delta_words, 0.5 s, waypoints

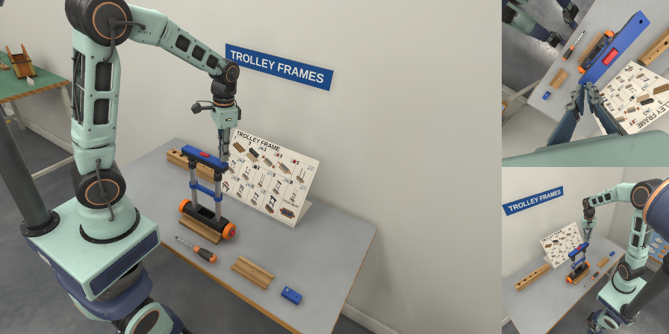R -56 580 844, 1 100 -1, -36 1 93, 8. Base. Camera 974, 3 60 80, 100 -6 0

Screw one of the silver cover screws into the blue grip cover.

R down 2 away 1 tipaway 0 close 8 B500500500
